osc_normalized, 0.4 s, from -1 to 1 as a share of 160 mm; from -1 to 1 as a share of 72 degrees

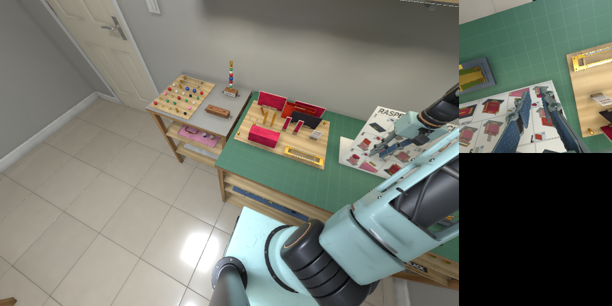R 533 -268 187, 0 -1 -100, 0 100 -1, 22. Base. Camera -18 162 720, 48 21 -85, 40 -91 0

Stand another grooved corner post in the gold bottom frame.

[0.166, 0.659, -0.004, 0.000, 0.000, 0.000, 0.68, 0.000, 0.000, 0.000]
